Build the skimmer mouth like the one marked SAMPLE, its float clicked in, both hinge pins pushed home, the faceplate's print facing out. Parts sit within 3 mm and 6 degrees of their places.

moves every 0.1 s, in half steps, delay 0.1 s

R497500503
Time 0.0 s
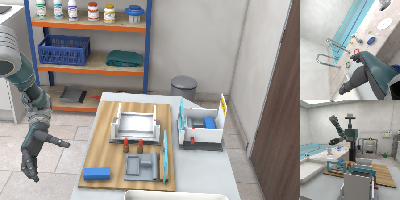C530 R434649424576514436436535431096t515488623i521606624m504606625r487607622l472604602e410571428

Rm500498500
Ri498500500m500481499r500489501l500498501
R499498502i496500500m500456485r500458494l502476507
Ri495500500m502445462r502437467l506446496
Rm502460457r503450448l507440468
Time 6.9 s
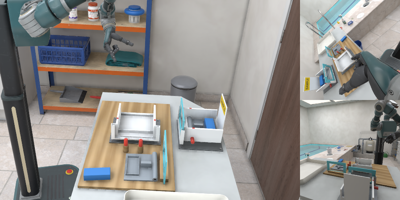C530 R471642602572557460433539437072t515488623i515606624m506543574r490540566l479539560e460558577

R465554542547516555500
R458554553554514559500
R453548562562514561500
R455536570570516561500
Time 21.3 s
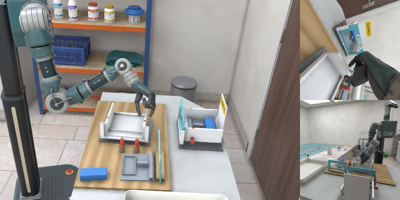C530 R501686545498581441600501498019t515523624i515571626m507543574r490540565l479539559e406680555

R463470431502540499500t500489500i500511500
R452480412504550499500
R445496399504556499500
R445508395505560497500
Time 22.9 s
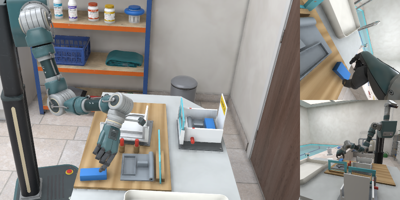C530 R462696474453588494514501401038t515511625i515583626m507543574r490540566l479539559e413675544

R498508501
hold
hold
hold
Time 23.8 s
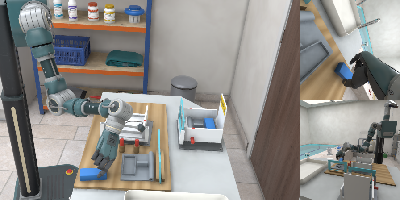C530 R461701473453588494513500401034t515513624i515582626m507543574r490540566l479539559e412675545

R498516501t500503500i500495500m500500501r500500501
R498506501t500502500i500496500r500500501l500500501
Rt500503500i500495500
Rt500504500i500495500
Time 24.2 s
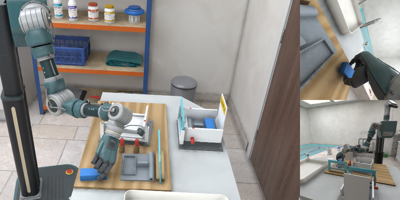C530 R461705473453588494513500401026t515519624i515576625m506543574r490540566l479539560e411676545

Rt500504500i500495500
Rt500501500i500497500
R498500501t501508498i501491498m500500498r500500498l500500498
R498498501t501515497i502485496m500500497r500500497l501500497
R498492501t501517496i502483496m500500497r500500497
R498484501t501518496m500500497r500500497l501501497
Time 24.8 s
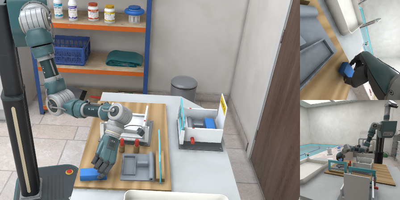C530 R461705473453588494513499401021t515521624i515571625m507543573r490540564l479539558e411676545

R498468501m500500497r500500497
R498456501m500500497r500500497l501500498
R498456501i502483496m500500497r500500497l500500498
R498466501
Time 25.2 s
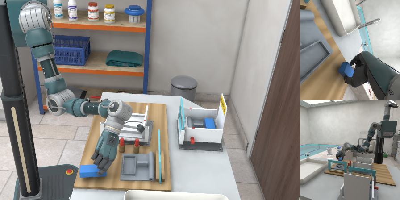C530 R461699473453588494513499401021t515522624i515571625m507543569r490540561l479540555e412675545

R498480501m500500497r500501497l500500498
hold
Rm500500497l500501498
hold
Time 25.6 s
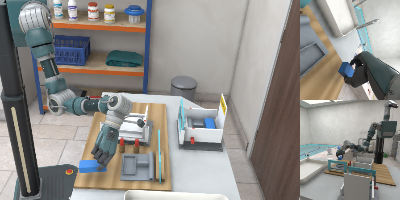C530 R461695473453588493513499401021t515522624i515571625m507543565r490541558l479540553e413675544

R497498503m500501498r499501499
R500498506500494500500
R506498510500486500500m500501499r500501499l500501499e489502495
R514496516500474500500
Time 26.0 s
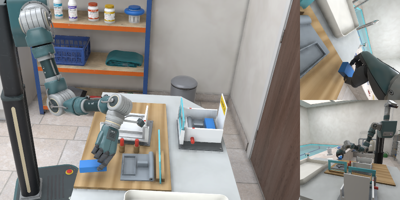C530 R461695473453588492515500401021t515522624i515571625m507544563r490541557l478541551e413675544

R521494521498464499500
R525496528500454500500r499502500
R531496532500446500500
R532494532498442499500
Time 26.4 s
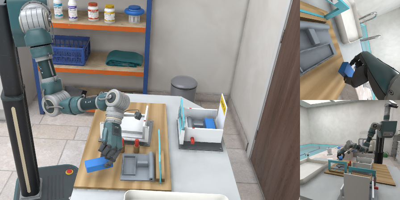C530 R466694477457588480542500409021t515522624i515571625m507545562r490543556l478542551e407677545

R532494532498440499500
R530494533500440500500
R530494533500440500500e455498477
R531494532498442499500
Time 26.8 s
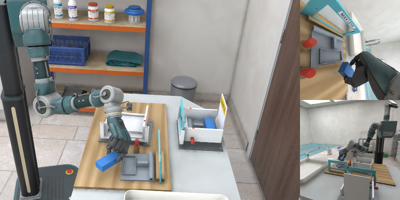C530 R474693484469587463576500435021t515522624i515571625m507545562r489543556l478542551e398678544

R531494530498442499500
R531494530499442498500
R529496529501442498500
R526502526500448500500
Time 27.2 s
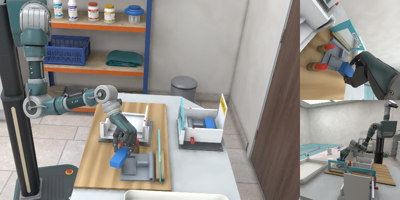C530 R483692490489587451597499477021t515522624i515571625m507545562r489543556l478542551e388676536

R521508522500456500500
R515514515499468498500
R509518511501480498500
R505518505
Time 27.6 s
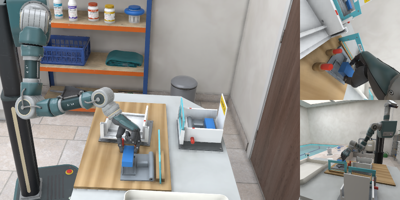C530 R487695493501586450600499500021t515522624i515571625m507545562r489544556l478542551e385674531

R499514502500496500500
R498506501
hold
hold
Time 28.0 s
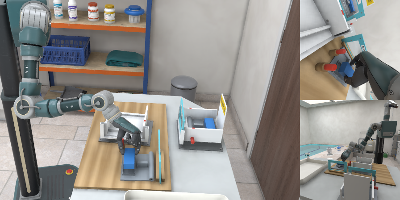C530 R487697494503587450600499503021t515522624i515571625m507545562r489544556l478542551e384674531

hold
R500500500501502502500
R500506500
R500510500501500504500
R498516501
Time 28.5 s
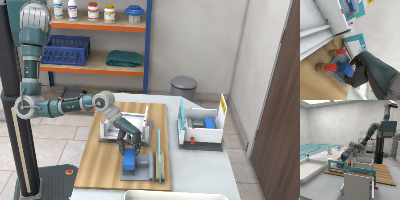C530 R487698493501587451600500502021t515522624i515571625m507545562r489543556l478542551e385674531

R499518502
R498520501
R498516501
R498512501
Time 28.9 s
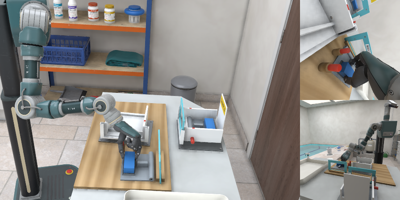C530 R487703493500587451600502503021t515522624i515571625m507545562r489543556l478542551e385674531

R499506502
hold
R498502501
hold
hold
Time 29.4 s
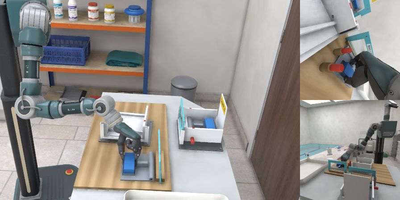C530 R487703493500587451600501503021t515522624i515571625m507545563r489543556l478542551e384674532

Rt503529492i504472491m500500501r500499500l501500501
R498504501t505543482i507459481
R498510501t506545480i508457479
R498516501t506546479i508456478
R499528502i508456478
R499540502t506544480m500500499r500501499l500500499
R499546502
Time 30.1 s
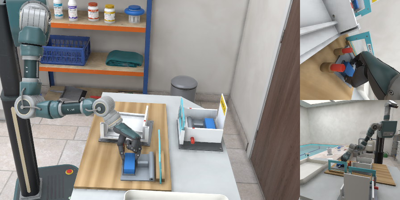C530 R487704493501587450600500503019t513524624i514571625m507545563r490543557l478542551e384674533

R500550500
hold
R498542499
R498524499
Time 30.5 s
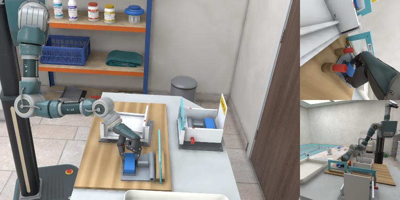C530 R487705493502586449600499502019t512524623i514572624m507545562r490543556l478542550e385675533

R498504499
R498490499
R498478499
R499476502
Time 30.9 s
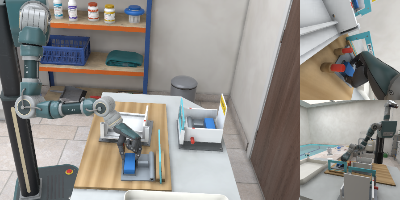C530 R487703493500587451600501502019t515524624i515572625m507545562r490543556l478542550e385674531

R498478506
hold
hold
R498496501
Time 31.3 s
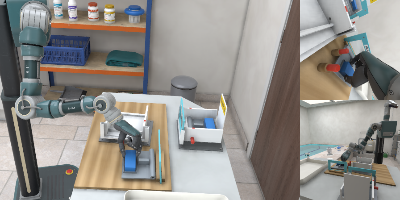C530 R487700494500587451600502503019t514524624i515572625m507545562r490543556l478542550e385674531

hold
R498498501
R498502501
R498506501
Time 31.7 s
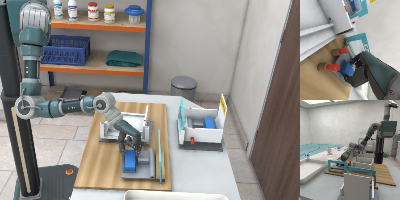C530 R487700493500587451600502503019t514524624i515572625m507545562r490543556l478542550e385673531

R498512501
R498516501
R498514501
R498508501t503534487i505464486
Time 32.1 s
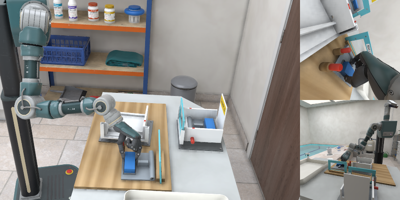C530 R487703493500587451600502503019t514524624i515572625m507545562r490543556l478542550e384674531

Rt501512497i502487497
Rt500499500i500501500
R498500501i500502500
R498498501t500499500i500502500
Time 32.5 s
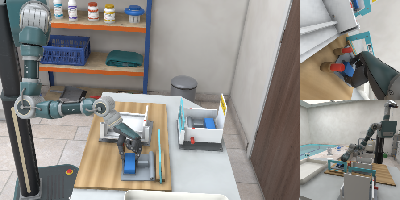C530 R487704493500587451600501503021t514523624i516573625m507545562r490543556l478542550e384674532

R500494500t500499500i500502500
R500488500t500494500i500505500m500500502r500499501l500499501
R500480500498494499500t501489500i500508500m500499506r500500503l501497503
R500472500498484499500t501501501i500498501m500499511r500497510l501498509
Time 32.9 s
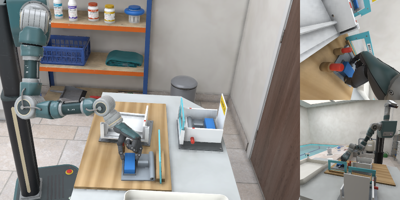C530 R487702493500587451600502503028t514518624i515578625m507545564r490543556l478541551e384673530

R503468497498466499500t501505500i500493500l501499508
R506466493496450499500t500506500i500489500
R508472492495436496500t500505500i500495500
R511476491495426496500t500499500i500501500e479426413
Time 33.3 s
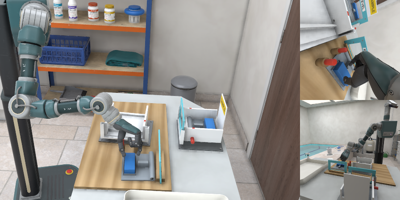C530 R489697492511586450597502524023t515520624i515573625m507544573r490540566l479539559e381668522

R513484489495422496500t501510498i501491498m500500499r500500499l500500499e494422419
R514488487497420495500t500501500i500498500m500500501r501500500l501500500e514432435
R514494487497420495500t500507499i500494499m499500500e535452458
R516498488498420493500t501516496i502485496m500500498r500500498l500500498e557472475
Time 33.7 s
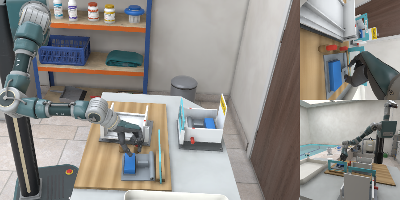C530 R493694490540584464565501576015t516525624i516568625m507544574r490540566l479539559e381651504

R518506488498422493500t499498501i499502501m500500501r499500500l500500501
R518512488498426491500m500500501l500500501
R515516492500436494500
R510518494499452496500
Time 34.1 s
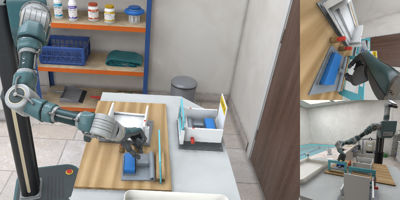C530 R497695488556582486523501597012t515528624i515566625m506543574r490540565l479539560e393648502

R505516497499472498500
R500512500501486498500
hold
R495500503
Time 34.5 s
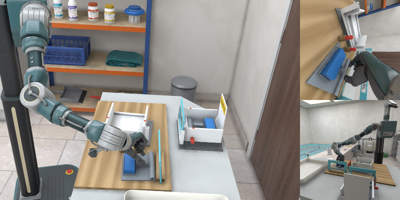C530 R499698487560580500499500600018t515524625i515569626m506544574r490540566l479539560e404646502

R495500503
hold
R498500501
R498504501
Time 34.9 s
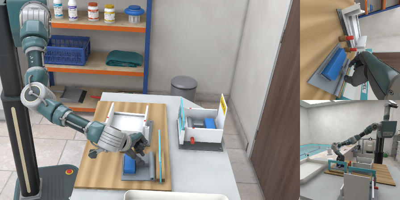C530 R499699487560580501499500600018t515524625i515569626m506544574r490540566l479539560e404646502

R497512503500498500500t500503500i500498500
R497520503t501507499i501494499m500500499l500500499
R497526503500498500500t500504500i500497500m500500501l501500500
R497524503t500506500i500495500m500500501l501500500
